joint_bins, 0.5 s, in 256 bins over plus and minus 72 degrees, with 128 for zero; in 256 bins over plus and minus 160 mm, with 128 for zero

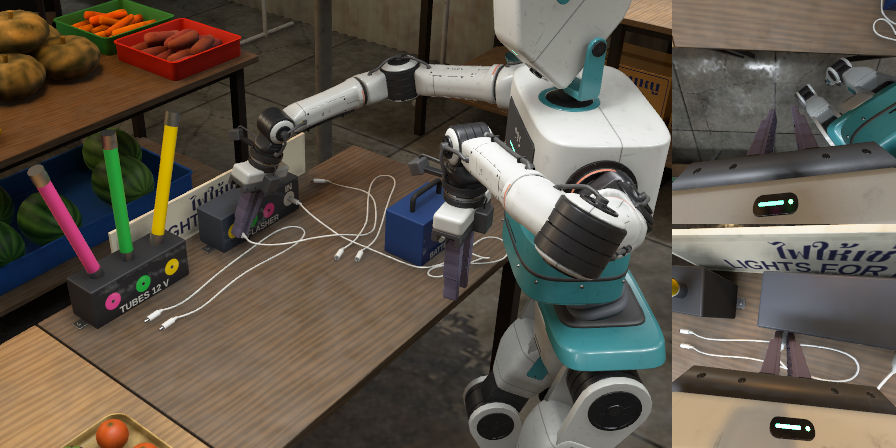R joints 81 34 -91 63 -101 63 -105, 666 -250 53, 33 6 -94, -63 -73 -26, 11. L joints 137 56 -113 140 119 -83 47, 270 200 232, 0 0 -100, -50 -86 0, 29. Torso joints 360. Base. Camera 486 1322 1068, -1 -84 -54, -100 2 0

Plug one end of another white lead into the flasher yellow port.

128 129 128 130 128 128 129 51 128 128 128 128 128 128 128 57 128 128 128 128
